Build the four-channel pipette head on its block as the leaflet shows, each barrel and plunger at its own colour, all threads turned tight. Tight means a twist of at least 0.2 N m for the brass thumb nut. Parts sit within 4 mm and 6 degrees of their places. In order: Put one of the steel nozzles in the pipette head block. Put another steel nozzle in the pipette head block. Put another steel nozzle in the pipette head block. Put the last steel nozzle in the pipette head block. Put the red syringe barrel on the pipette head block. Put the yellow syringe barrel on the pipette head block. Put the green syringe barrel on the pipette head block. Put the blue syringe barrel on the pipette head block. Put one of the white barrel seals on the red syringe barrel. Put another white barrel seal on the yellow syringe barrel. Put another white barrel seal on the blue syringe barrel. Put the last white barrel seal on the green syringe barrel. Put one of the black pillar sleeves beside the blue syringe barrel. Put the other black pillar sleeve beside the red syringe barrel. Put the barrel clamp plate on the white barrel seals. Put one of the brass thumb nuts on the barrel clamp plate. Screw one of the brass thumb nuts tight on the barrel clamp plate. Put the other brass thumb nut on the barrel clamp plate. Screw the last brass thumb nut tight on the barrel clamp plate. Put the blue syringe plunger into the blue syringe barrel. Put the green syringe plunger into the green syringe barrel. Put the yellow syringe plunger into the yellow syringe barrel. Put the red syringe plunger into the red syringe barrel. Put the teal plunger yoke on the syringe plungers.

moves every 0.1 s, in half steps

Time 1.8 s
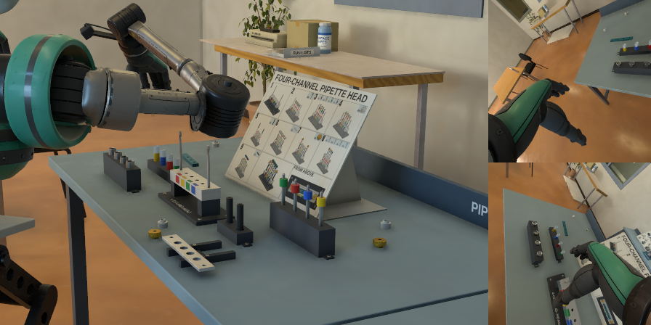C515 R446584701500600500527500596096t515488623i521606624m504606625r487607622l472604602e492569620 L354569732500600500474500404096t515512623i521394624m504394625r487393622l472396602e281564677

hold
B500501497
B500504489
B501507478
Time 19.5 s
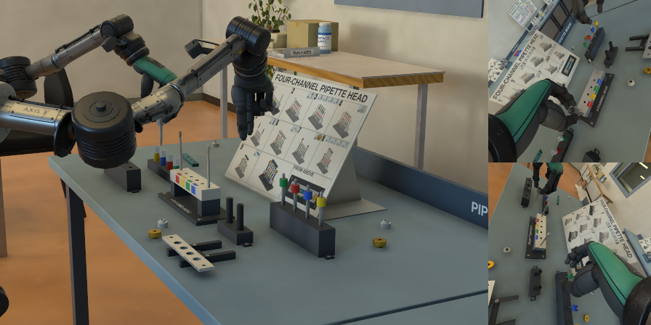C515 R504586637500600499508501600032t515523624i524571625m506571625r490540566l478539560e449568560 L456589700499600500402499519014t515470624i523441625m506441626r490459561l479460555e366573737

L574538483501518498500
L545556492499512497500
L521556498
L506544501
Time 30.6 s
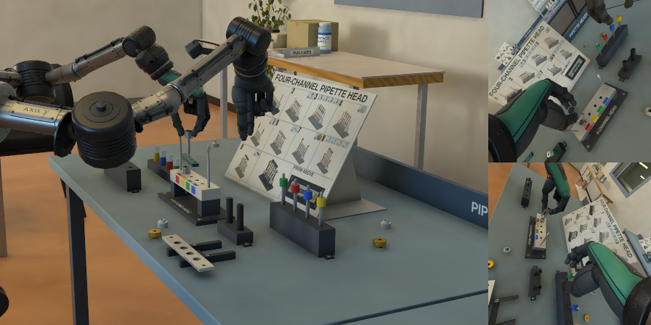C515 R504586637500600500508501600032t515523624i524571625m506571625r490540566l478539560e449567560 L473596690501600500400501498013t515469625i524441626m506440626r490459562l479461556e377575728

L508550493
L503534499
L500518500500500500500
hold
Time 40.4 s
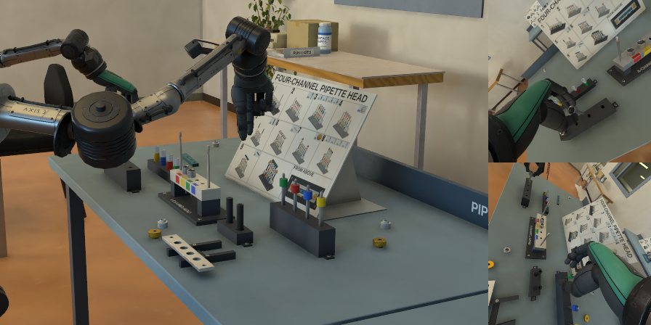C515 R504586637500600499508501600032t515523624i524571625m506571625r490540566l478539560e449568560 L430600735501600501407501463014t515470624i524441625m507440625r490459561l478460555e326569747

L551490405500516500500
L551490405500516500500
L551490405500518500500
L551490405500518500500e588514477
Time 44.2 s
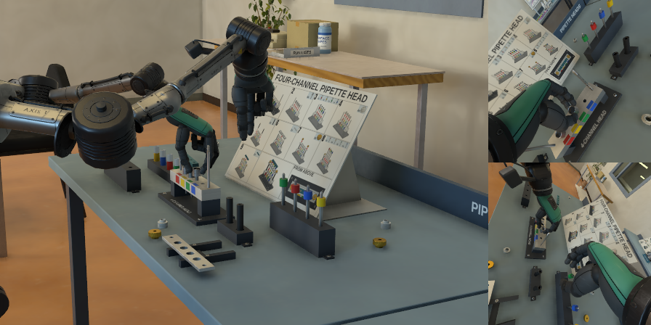C515 R504586637500600499508501600032t515523624i524571625m506571625r490540566l478539560e449568560 L477615683500600501400500498014t515470624i524440625m507440625r490459561l478460555e380583723

L500518500
L498510499
hold
hold
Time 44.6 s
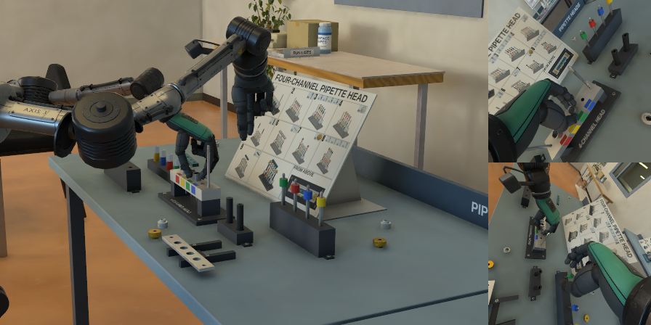C515 R504586637500600500508501600032t515523624i524571625m506571625r490540566l478539560e449568560 L477617682500600502400500498014t515469624i524440625m507440625r490459561l478460555e380583723

L500498500
Lt500498500
Lt500499500i500501500m500501500
Lt500501500i500499500m500499500
Li500498500m500498500
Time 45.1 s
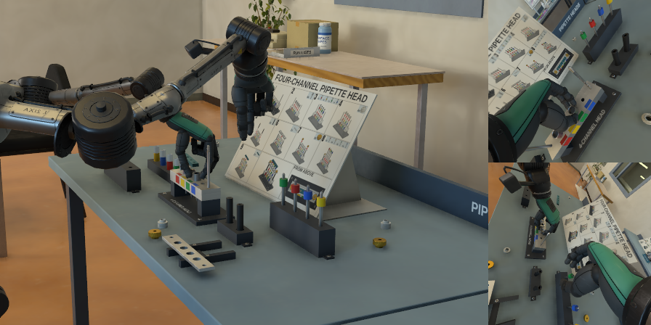C515 R504586637500600500508501600032t515523624i524571625m506571625r490540566l478539560e449568560 L477617682500600501400500498016t515471624i524440626m507439626r490459561l478460555e380583723

Lt500502500i500497500m500498500
Lt500503500i500497500m500497500
Lt500506500i500492500m500492500r500500501l500500501
Li500492500m500492500r500500502l501501502
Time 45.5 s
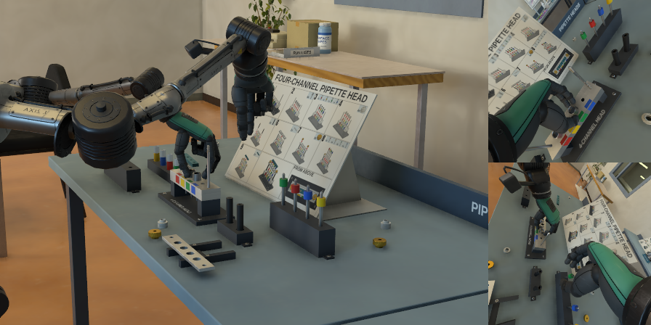C515 R504586637500600500508501600032t515523624i524571625m506571625r490540566l478539560e449568560 L477617682500600501400500498024t515474624i524435626m507435626r490459561l478460555e380583723

Lt500503500r500501503l501501503
Lr500501503l501501503
L500496500r500500502l500500502
L500478500r500500502
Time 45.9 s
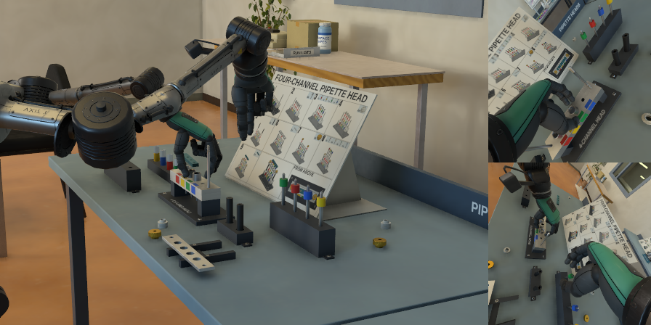C515 R504586637500600500508501600032t515523624i524571625m506571625r490540566l478539560e449568560 L477617682500600501400500498032t515477624i524430626m507429626r490460564l479461559e380583723

L495456502l500500501
L472446509500498500500
L446452521500494500500r500500501
L420470534500490500500
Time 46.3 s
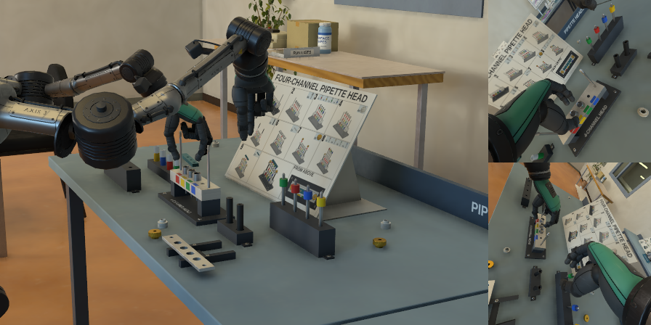C515 R504586637499600500508500600032t515523624i524571625m506571625r490540566l478539560e449568560 L470606685501600501400501495032t515477624i524430626m507429626r490460566l478461559e377581727

L405490549500488500500
L404502564499488502500e411500560
L413506579499486502500e406492556
L427506592499486502500e406488547
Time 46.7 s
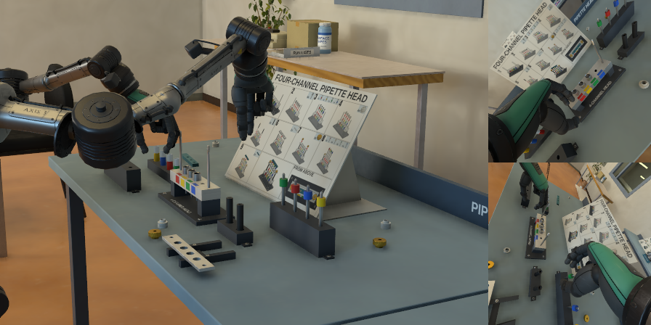C515 R504586637499600500508500600032t515523624i524571625m506571625r490540566l478539560e449568560 L451606699501600502401502486032t515477624i524430626m507429626r490460566l478461560e359581738

L437508599499486502500e408484537
L444506602499484502500e409478530
L444506602499484502500
L443508604499484502500
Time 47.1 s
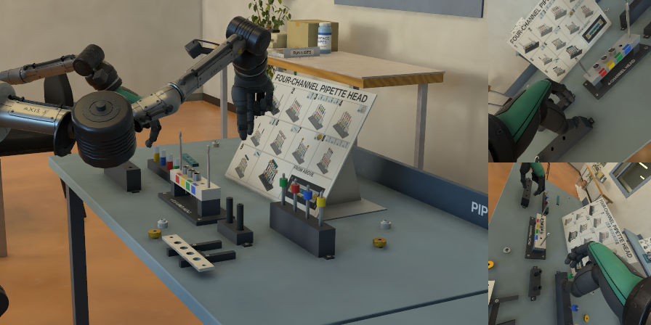C515 R504586637500600500508500600032t515523624i524571625m506571625r490540566l478539560e449567560 L439608720501600501403501475032t515477624i524430626m507429626r490460566l478461560e340576745

L445508605500484500500
L446506603500484500500
L446506603500486500500
L446506603500486500500
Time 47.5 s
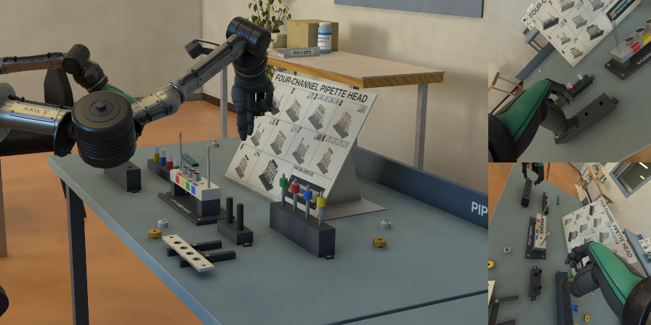C515 R504586637500600500508500600032t515523624i524571625m506571625r490540566l478539560e449567560 L427609741501600501406501465032t515477624i524430626m507429626r490460566l478461560e322569747

L446506598499484502500
L452510586501486503500
L464516569502490501500
L479534541500494500500
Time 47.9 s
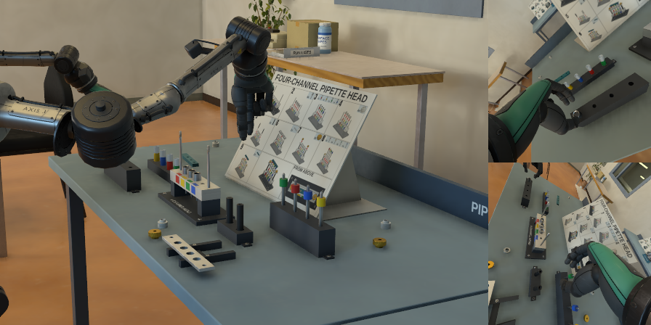C515 R504586637500600500508500600032t515523624i524571625m506571625r490540566l478539560e449567560 L418612758500600501410501457032t515477624i524430626m507429626r490460566l478461560e311562745

L490546517
L499546502
L500534500
L500518500
